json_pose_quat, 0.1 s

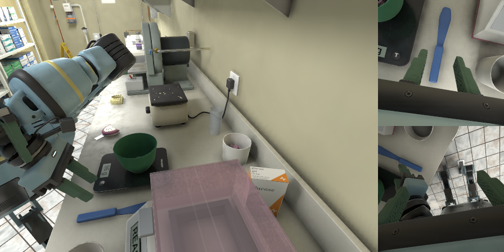R 425 77 262, 0 0 -100, 0 -100 0, 110. L 408 210 109, 34 41 -85, 76 -65 0, 44. Camera 781 99 465, -51 68 -53, 80 60 -1
{"right": {"position": [0.425, 0.077, 0.262], "rotation": [0.000, 1.000, 0.000, 0.001], "gripper": 0.110}, "left": {"position": [0.408, 0.210, 0.109], "rotation": [0.117, -0.873, -0.403, -0.249], "gripper": 0.044}}

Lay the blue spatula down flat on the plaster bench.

{"done": true}
